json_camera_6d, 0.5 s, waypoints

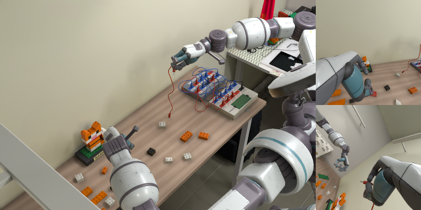R 66 -168 1848, -77 58 25, -40 -15 -90, 0, tips 26 43 133, 27 68 136, 9 56 79. L -133 154 1720, 40 30 87, 74 45 -50, 6, tips 24 -40 133, 26 -77 135, 9 -55 93. Camera 1560, -1 -73 -68
{"right": {"position": [0.066, -0.168, 1.848], "rotation": [0.488, 0.800, -0.350, -0.402, -0.150, -0.903], "gripper": 0.000, "thumb": [0.026, 0.043, 0.133], "index": [0.027, 0.068, 0.136], "middle": [0.009, 0.056, 0.079]}, "left": {"position": [-0.133, 0.154, 1.720], "rotation": [0.542, -0.839, 0.042, 0.741, 0.454, -0.495], "gripper": 0.006, "thumb": [0.024, -0.040, 0.133], "index": [0.026, -0.077, 0.135], "middle": [0.009, -0.055, 0.093]}}

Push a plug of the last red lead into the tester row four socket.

{"right": {"position": [0.173, -0.172, 2.011], "rotation": [0.538, 0.841, 0.054, -0.221, 0.203, -0.954], "gripper": 0.000, "thumb": [0.026, 0.051, 0.129], "index": [0.029, 0.059, 0.131], "middle": [0.009, 0.056, 0.079]}, "left": {"position": [-0.133, 0.154, 1.720], "rotation": [0.543, -0.839, 0.042, 0.740, 0.454, -0.496], "gripper": 0.006, "thumb": [0.024, -0.039, 0.133], "index": [0.026, -0.077, 0.135], "middle": [0.009, -0.055, 0.093]}}
